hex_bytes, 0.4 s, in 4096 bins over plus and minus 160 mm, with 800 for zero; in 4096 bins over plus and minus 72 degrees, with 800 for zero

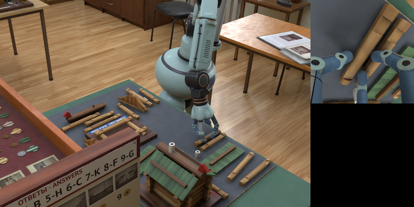R 231 933 1253, 20 95 -23, 63 -30 -71, 35, tips 0 -26 146, 22 13 147, -22 12 147. Base. Camera 965, 1 53 85, 100 -2 0

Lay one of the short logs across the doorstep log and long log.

8017F6820800800800CBB80083980C7CA7DF7FB8457E57FF800800800
